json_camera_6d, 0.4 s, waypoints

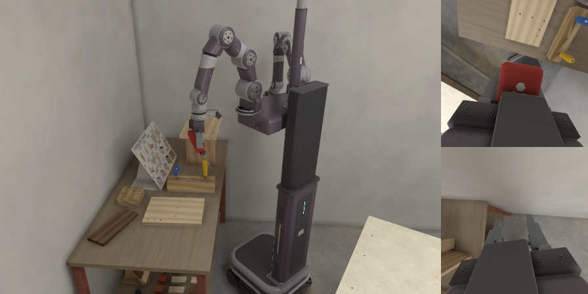R 315 -284 2365, -18 50 85, 98 2 20, 46. L -95 -18 1605, 0 89 45, -1 -45 89, 46. Base. Camera 1908, 0 -89 -45
{"right": {"position": [0.315, -0.284, 2.365], "rotation": [-0.085, -0.868, 0.490, 0.979, 0.018, 0.201], "gripper": 0.046}, "left": {"position": [-0.095, -0.018, 1.605], "rotation": [-1.000, 0.005, -0.014, -0.015, -0.450, 0.893], "gripper": 0.046}, "base": [0.000, 0.000, 0.000]}

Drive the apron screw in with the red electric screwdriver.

{"right": {"position": [0.220, -0.250, 2.379], "rotation": [0.240, -0.857, 0.456, 0.832, 0.424, 0.358], "gripper": 0.046}, "left": {"position": [-0.095, -0.019, 1.604], "rotation": [-1.000, 0.004, -0.015, -0.015, -0.450, 0.893], "gripper": 0.036}, "base": [0.000, 0.000, -0.001]}
